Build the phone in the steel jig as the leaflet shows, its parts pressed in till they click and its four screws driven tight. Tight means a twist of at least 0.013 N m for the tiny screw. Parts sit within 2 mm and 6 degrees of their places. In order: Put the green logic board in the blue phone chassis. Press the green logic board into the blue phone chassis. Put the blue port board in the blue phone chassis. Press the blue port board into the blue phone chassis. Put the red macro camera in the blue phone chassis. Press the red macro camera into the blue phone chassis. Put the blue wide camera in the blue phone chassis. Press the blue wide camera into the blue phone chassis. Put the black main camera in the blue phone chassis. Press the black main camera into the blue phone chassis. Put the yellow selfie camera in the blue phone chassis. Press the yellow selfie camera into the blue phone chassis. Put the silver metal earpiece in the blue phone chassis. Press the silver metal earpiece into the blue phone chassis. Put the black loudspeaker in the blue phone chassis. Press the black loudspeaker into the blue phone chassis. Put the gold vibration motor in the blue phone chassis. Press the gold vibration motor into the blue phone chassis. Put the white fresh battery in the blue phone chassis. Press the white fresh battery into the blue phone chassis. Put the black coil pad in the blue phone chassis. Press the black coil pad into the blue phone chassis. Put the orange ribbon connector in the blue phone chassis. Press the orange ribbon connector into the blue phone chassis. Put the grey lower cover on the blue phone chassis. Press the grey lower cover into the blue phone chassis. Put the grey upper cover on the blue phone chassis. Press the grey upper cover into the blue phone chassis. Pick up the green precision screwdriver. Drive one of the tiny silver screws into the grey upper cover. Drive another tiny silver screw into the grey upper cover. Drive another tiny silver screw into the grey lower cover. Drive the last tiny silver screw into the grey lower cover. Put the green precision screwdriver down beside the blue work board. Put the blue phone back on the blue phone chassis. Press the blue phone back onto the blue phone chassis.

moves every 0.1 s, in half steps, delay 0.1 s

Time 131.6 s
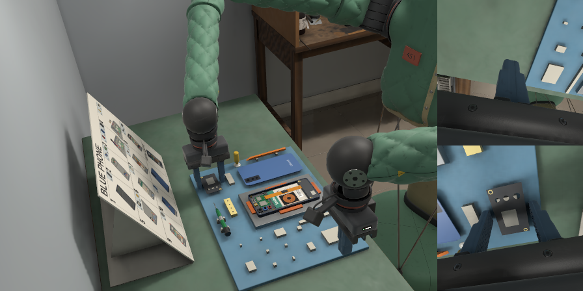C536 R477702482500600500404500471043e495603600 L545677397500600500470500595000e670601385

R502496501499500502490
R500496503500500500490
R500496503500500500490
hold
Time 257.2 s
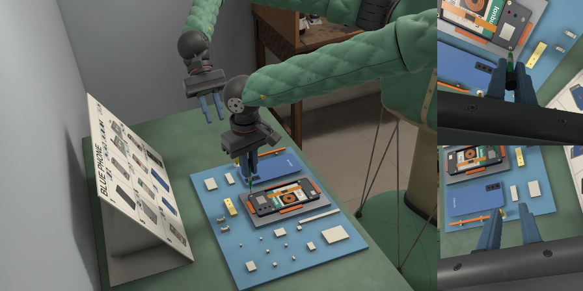C536 R484669507521571432405500470024e500625667 L503680463500600500408500460012e614576423

L503502500500604500500
L504502501501606498500e488556473
L504502501501606498500e487552477
L503502500500608500500
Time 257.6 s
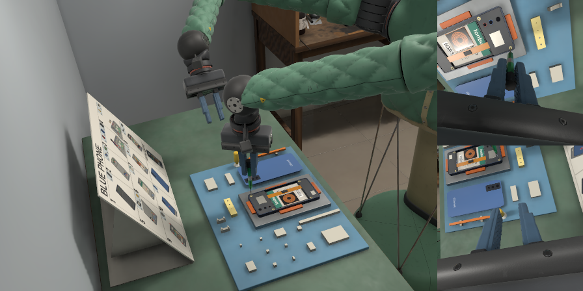C536 R484669507521571432405500470024e500625668 L503680463500600499407500537012e615585416

L503502500500608500500e488552480
L503502500501606498500e487548485
L503502500501606498500e487548485
L503502500501606498500e487546487
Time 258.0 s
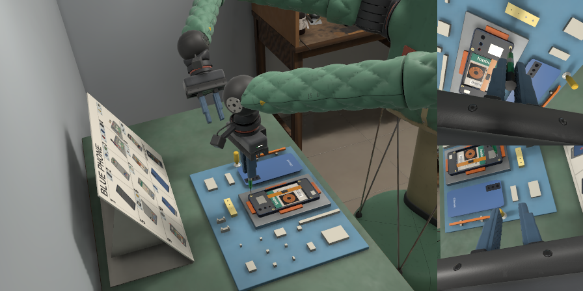C536 R484669507521571432405500470024e500625668 L503680463500600500462501593012e615593411

L504502501500608500500
L504502501500608500500e487542490
L503502500501606498500
L503502500501606498500e486542492
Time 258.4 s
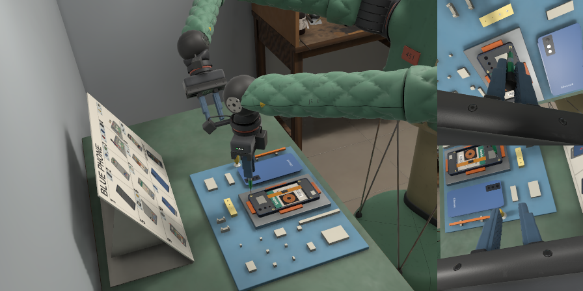C536 R484669507521571432405500470024e500625668 L503680463500600499541501591012e615600408

L503502500500606500500
L504502501500606500500e487538495
L504502501501606498500e487534497
L503502500501606498500
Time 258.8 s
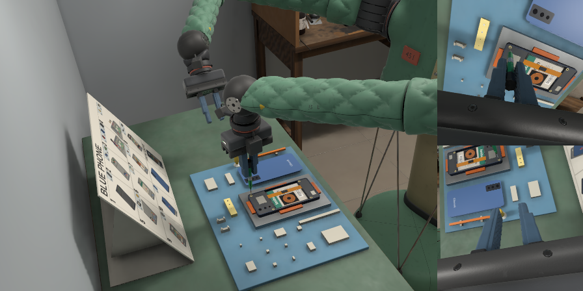C536 R484669507521571432405500470024e500625668 L503680463500600499594500534012e615606405

L503502500500606500500e487534497
L503502500500606500500
L504502501500608500500e487536497
L503502500501606498500e488530499
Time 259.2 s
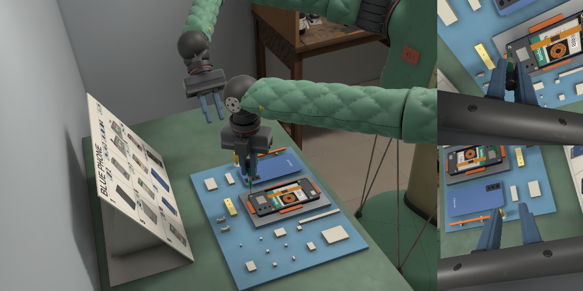C536 R484669507521571432405500470024e500625668 L503680463500600499590499457012e614611404

L503502500501608498500
L503502500502604501500e488532499
L504502501502606501500
L504502501500600500500e489526501
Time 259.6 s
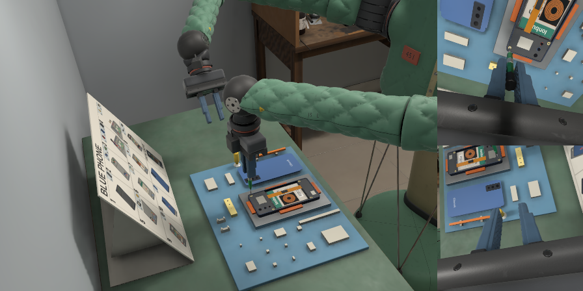C536 R484669507521571432405500470024e500625668 L503680463500600500532500405012e614616402

L503502500501562498500
L503502500501522498500
hold
L503502500500502500500
